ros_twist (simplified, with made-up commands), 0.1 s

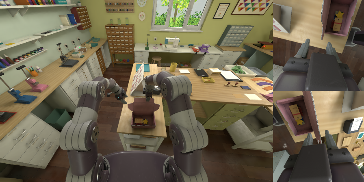R 548 -94 264, 19 -1 -98, 98 -3 19, 45. L 556 100 226, 11 -39 -91, -99 4 -14, 60. Base. Camera 27 2 851, 72 0 -70, 0 -100 0

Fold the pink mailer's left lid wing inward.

right_twist: {linear: {x: -0.009, y: 0.026, z: -0.072}, angular: {x: 0.00, y: 0.00, z: 0.00}}
right_gripper: {position: 0.045}
left_twist: {linear: {x: 0.004, y: -0.001, z: 0.009}, angular: {x: -0.05, y: -0.02, z: 0.00}}
left_gripper: {position: 0.060}
cmd_vel: {linear: {x: 0.000, y: 0.000}, angular: {z: 0.00}}
